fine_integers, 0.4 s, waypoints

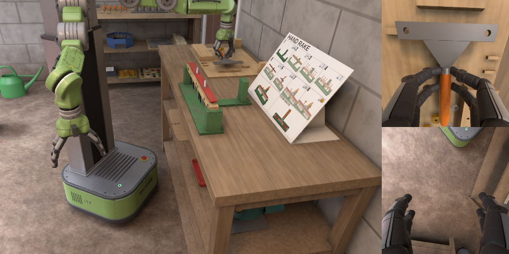R 308 -520 787, 0 0 -100, 67 74 0, 126, tips 18 -74 147, 18 74 147, -18 74 147, -18 -74 147. L 481 440 846, 1 0 -100, -81 -58 0, 12, tips 18 14 144, 18 -13 145, -18 -17 145, -18 17 145. Base. Camera 916 -1105 1399, -31 79 -54, 92 39 4
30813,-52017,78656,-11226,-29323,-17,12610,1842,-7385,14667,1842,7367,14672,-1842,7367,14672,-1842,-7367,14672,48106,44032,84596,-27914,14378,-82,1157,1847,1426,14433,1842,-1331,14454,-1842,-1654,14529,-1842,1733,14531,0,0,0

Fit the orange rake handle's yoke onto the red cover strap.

30805,-52092,78604,-11228,-29327,-23,12610,1842,-7381,14668,1842,7362,14674,-1842,7362,14674,-1842,-7362,14674,48733,39957,89596,-26942,16167,12,35,1848,-1299,12830,1842,2726,11613,-1842,2721,11562,-1842,-2739,11564,15,-17,0
